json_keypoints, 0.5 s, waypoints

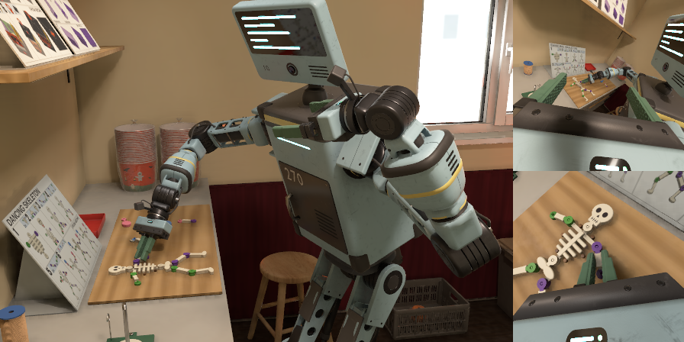R 512 -294 847, 56 40 -73, 59 -81 0, 13. L 334 336 1354, 30 -94 -16, -90 -33 27, 110. Base. Camera 867 1186 1528, -44 -86 -27, -89 46 -2
{"right": {"points": [445.4, -342.5, 934.6, 502.4, -280.9, 847.3, 521.6, -307.4, 847.3]}, "left": {"points": [298.5, 449.2, 1373.1, 275.7, 314.6, 1371.5, 393.1, 357.9, 1336.5]}, "base": [0.0, 0.0, 0.000]}

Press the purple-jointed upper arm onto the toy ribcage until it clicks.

{"right": {"points": [443.4, -342.5, 930.7, 501.8, -281.3, 844.2, 520.3, -307.0, 844.3]}, "left": {"points": [298.5, 449.1, 1373.1, 275.6, 314.5, 1371.4, 393.1, 357.8, 1336.5]}}
